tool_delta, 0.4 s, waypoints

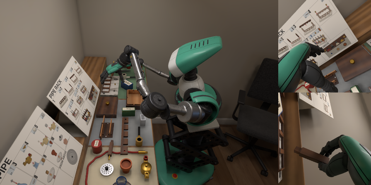R -171 726 1345, -95 28 13, -27 -56 -78, 14, tips 14 31 124, 24 60 125, 7 61 125, -11 43 56, -22 42 51. L -126 596 923, 0 100 0, 100 0 2, 96, tips 15 12 123, 21 -106 124, 4 -106 125, -13 -107 122, -28 -104 102. Base. Camera 867, 3 59 81, 100 -5 0

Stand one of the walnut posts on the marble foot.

R496498527490494466486t502519494i498490496m499492496r500500500l501499500 L500500500 B500500500
